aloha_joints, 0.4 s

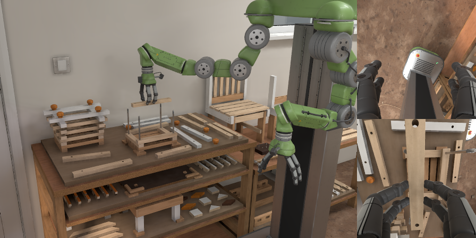R joints 44 23 54 31 126 143 -10, 470 -556 245, -1 6 -100, -1 100 6, 22, tips 18 -19 146, 18 19 146, -18 18 146, -18 -19 146. L joints -2 -48 38 116 130 135 -118, 265 190 110, 0 0 -100, 34 -94 0, 126, tips 18 74 147, 18 -74 147, -18 -74 147, -18 74 147. Torso joints 788. Base. Camera 1238 1080 770, -47 -82 -33, -87 50 1
[-0.037, -0.841, 0.668, 2.029, 2.263, 2.356, -2.061, 1.00, 0.018, 0.074, 0.147, 0.018, -0.074, 0.147, -0.018, -0.074, 0.147, -0.018, 0.074, 0.147, 0.761, 0.403, 0.936, 0.546, 2.196, 2.498, -0.172, 0.17, 0.018, -0.019, 0.146, 0.018, 0.019, 0.146, -0.018, 0.018, 0.146, -0.018, -0.019, 0.146, 0.788, 0.000, 0.000, 0.000]

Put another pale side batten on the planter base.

[-0.035, -0.843, 0.667, 2.031, 2.264, 2.355, -2.062, 1.00, 0.018, 0.074, 0.147, 0.018, -0.074, 0.147, -0.018, -0.074, 0.147, -0.018, 0.074, 0.147, 0.741, 0.593, 0.728, 0.519, 2.271, 2.387, -0.074, 0.06, 0.018, -0.001, 0.138, 0.018, -0.007, 0.134, -0.018, -0.009, 0.133, -0.018, 0.009, 0.133, 0.788, 0.000, 0.000, 0.000]
